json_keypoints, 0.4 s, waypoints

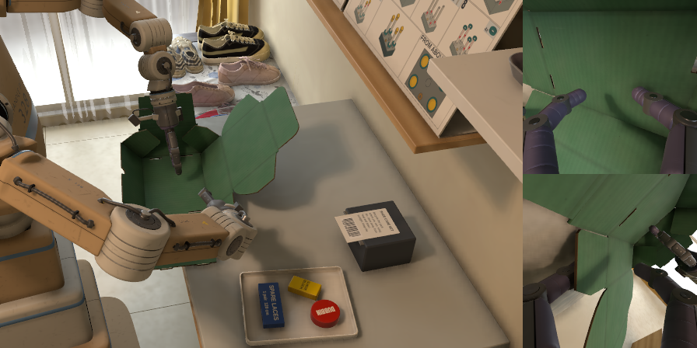R 449 -184 893, 16 86 -48, -59 48 65, 54, tips 0 -35 146, 0 35 147. L 400 -6 883, 2 -46 -89, 12 88 -45, 51, tips 0 33 146, 0 -35 147. Base. Camera 137 -1188 1873, 29 71 -65, 93 -36 2
{"right": {"points": [430.2, -287.5, 951.6, 471.1, -201.9, 869.5, 427.8, -166.8, 917.5], "thumb": [0.0, -35.1, 146.3], "index": [0.0, 35.0, 146.8]}, "left": {"points": [398.0, 49.5, 989.3, 404.4, 25.6, 866.6, 396.0, -36.9, 898.8], "thumb": [0.0, 32.9, 145.6], "index": [0.0, -34.6, 146.6]}, "base": [0.0, 0.0, 0.000]}

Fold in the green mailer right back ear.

{"right": {"points": [383.5, -276.4, 976.6, 424.9, -194.0, 891.6, 386.7, -156.1, 941.1], "thumb": [0.0, -35.3, 146.3], "index": [0.0, 34.7, 146.7]}, "left": {"points": [396.7, 51.1, 980.0, 403.4, 34.0, 853.2, 393.1, -44.7, 895.0], "thumb": [0.0, 51.4, 146.7], "index": [0.0, -33.9, 146.5]}}
